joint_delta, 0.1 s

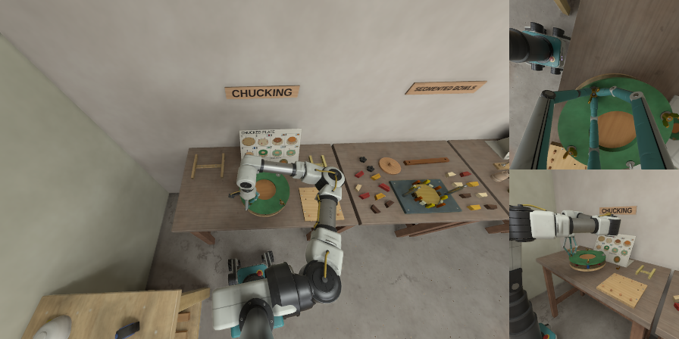R joints 88 34 -81 110 -92 97 -86, 428 -43 110, 0 0 -100, 95 -31 0, 10, tips 0 -12 198, 9 7 198, -10 6 199. Torso joints 331. Base. Head -10 58. Camera 90 -18 1007, 52 -9 -85, -17 -98 0

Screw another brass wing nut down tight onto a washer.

R500500500500501500501516t500527489i471481485m532481483 B500500500 E500500
